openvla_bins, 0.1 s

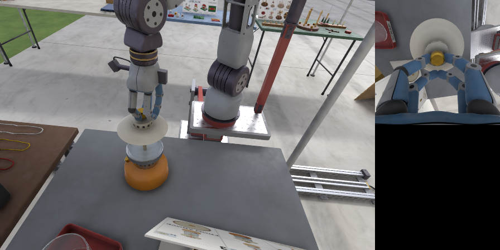R -107 -31 554, -7 75 66, 25 -63 74, 21, tips 19 -18 146, 18 19 146, -18 6 142, -18 -5 142. Base. Camera 623, 8 -75 -66

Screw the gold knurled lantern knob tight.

128 128 128 128 125 126 16 128 120 130 128 138 131 128 132 130 128 124 130 128 128 128
